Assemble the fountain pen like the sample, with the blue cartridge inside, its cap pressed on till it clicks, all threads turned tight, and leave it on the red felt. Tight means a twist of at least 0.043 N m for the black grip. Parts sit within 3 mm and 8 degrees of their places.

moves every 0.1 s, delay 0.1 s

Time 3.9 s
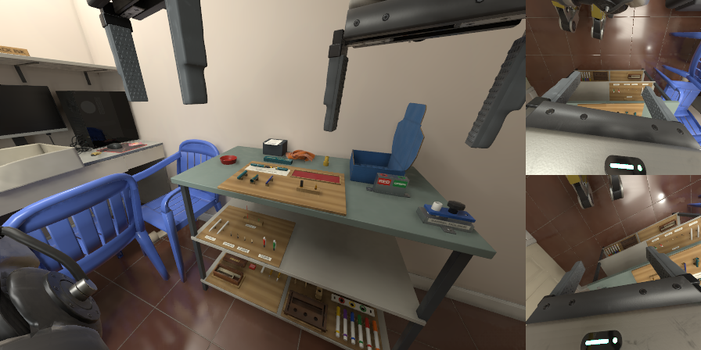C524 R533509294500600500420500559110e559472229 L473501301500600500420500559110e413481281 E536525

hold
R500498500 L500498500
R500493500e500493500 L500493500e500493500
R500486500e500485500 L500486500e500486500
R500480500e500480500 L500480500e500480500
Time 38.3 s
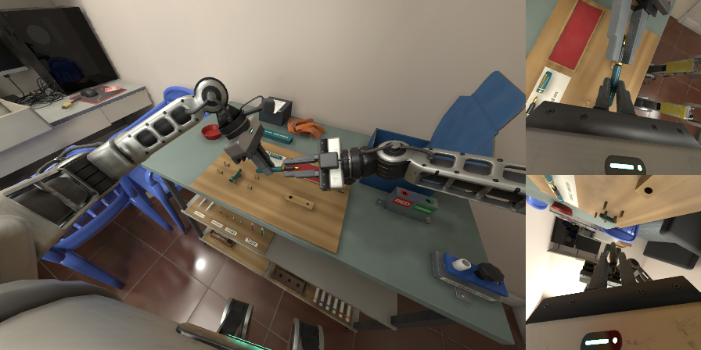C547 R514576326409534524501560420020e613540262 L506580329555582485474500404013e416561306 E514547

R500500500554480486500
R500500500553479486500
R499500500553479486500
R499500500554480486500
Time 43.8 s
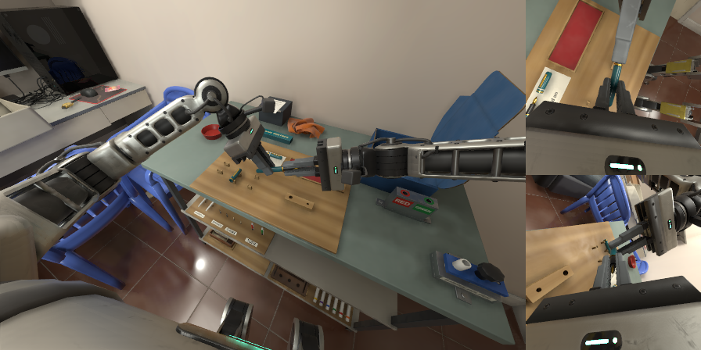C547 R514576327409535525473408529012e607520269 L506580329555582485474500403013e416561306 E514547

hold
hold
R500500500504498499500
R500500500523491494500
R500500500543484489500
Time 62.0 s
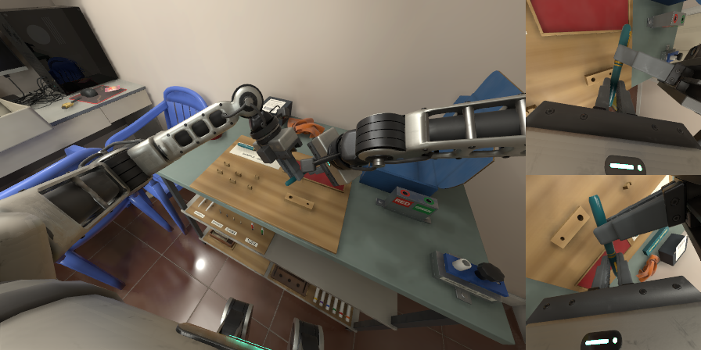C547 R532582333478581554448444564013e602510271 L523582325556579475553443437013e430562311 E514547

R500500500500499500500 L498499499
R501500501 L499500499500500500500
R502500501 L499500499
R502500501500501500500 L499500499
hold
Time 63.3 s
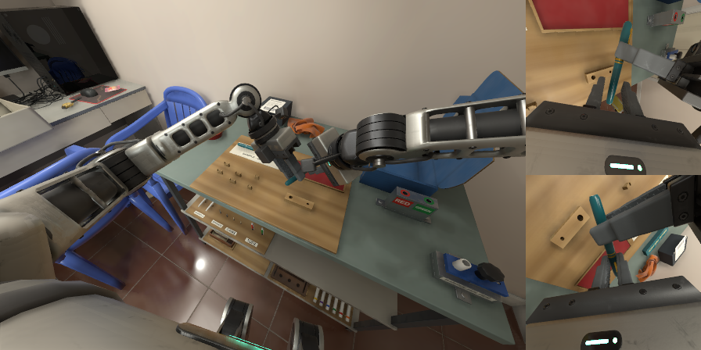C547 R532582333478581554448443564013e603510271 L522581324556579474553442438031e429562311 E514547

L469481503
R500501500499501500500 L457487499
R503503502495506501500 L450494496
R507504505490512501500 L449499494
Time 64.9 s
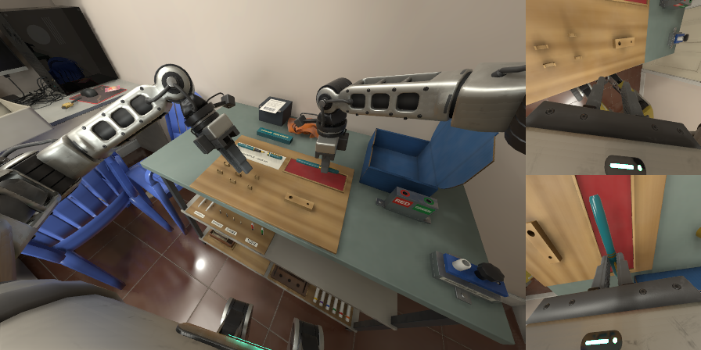C547 R549595344516599494544499590013e577518288 L490574323555579474553443437031e403556301 E514547

R501520501
R501514500
hold
R500502500
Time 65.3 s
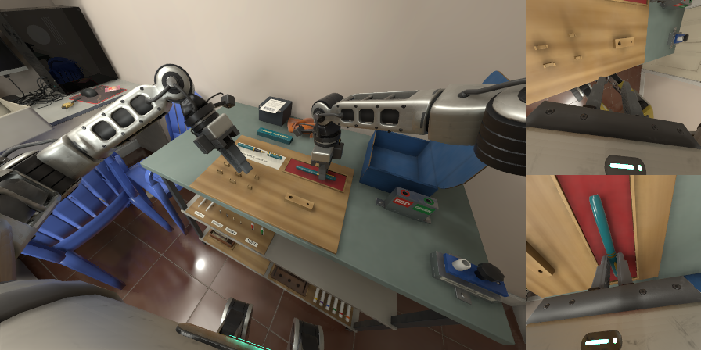C547 R549603344517598493546498589013e574524289 L490574323555579474553443437031e403556301 E514547

hold
hold
R500500500500500500511
hold
hold
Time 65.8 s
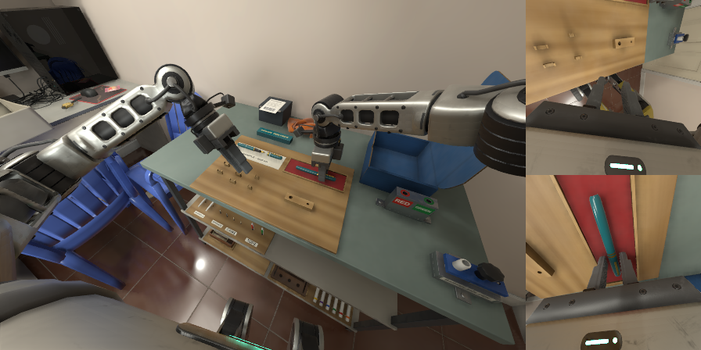C547 R549603344517598493546498589024e574524289 L490574323555579474553443437031e403556301 E514547

hold
R499493500
R497482501
R499472496
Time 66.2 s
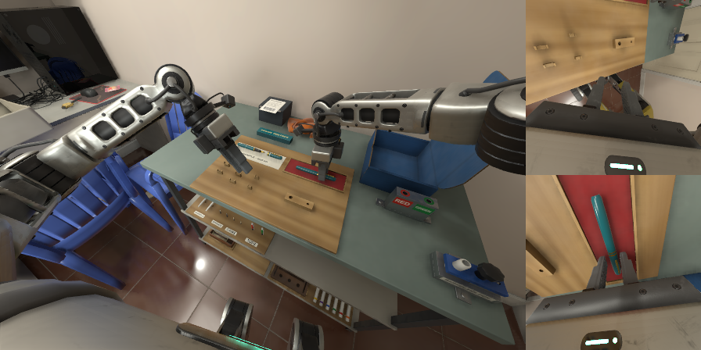C547 R549601344517598493546498589024e574523289 L490574323555579474553443437031e403556300 E514547

R503467486e514472492
R509467476
R513470468
R514476468
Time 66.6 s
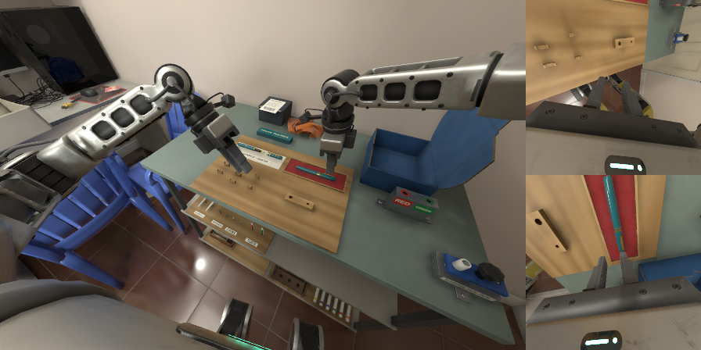C547 R551587337517598493546498589024e580513286 L490574323555579474553443437031e403556301 E514547

R511482474
R506489484
R503495493
hold
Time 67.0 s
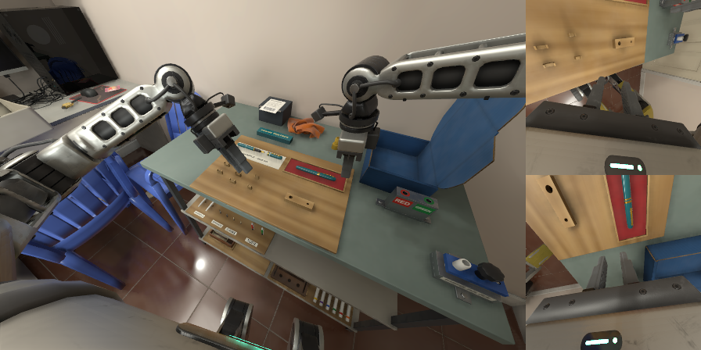C547 R555580327517598493546498589024e590505279 L490574323555579474553443437031e403556301 E514547

R500500500
hold
hold
hold
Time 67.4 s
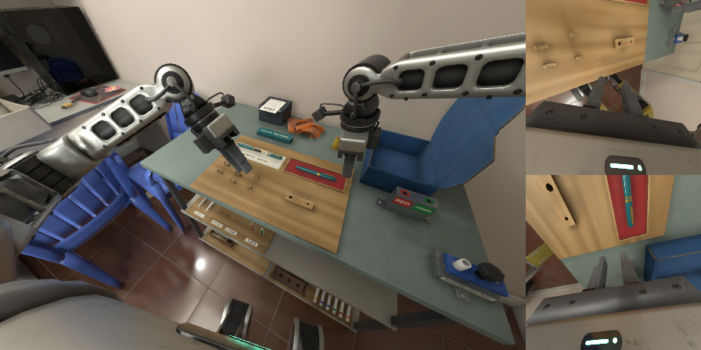C547 R555580327517598493546498589024e590505278 L490574323555579474553443437031e403556301 E514547

hold
hold
hold
hold
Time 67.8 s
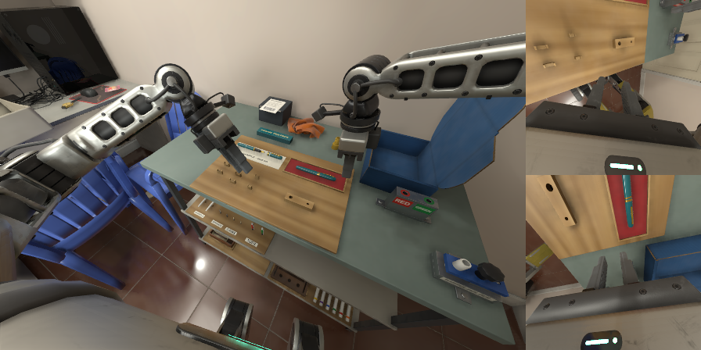C547 R555580327517598493546498589024e590505278 L490574323555579474553443437031e403556301 E514547

done
